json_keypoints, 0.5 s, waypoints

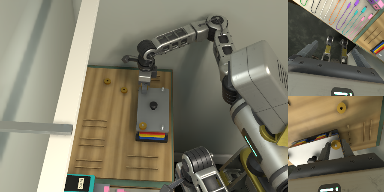R 277 -497 918, 0 0 -100, -40 -92 0, 39. L 347 75 1076, 0 0 -100, 0 -100 0, 110. Base. Camera 655 486 2103, -23 -60 -76, -95 31 4
{"right": {"points": [277.5, -497.0, 1037.6, 288.9, -470.1, 917.6, 265.4, -523.8, 917.6]}, "left": {"points": [346.6, 74.6, 1195.7, 346.5, 9.6, 1075.8, 346.6, 139.6, 1075.7]}, "base": [0.0, 0.0, 0.000]}

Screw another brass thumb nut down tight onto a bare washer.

{"right": {"points": [278.5, -496.8, 1038.0, 283.2, -488.6, 918.0, 272.5, -505.4, 918.1]}, "left": {"points": [345.7, 73.7, 1195.9, 346.2, 8.7, 1075.9, 346.3, 138.7, 1075.9]}}
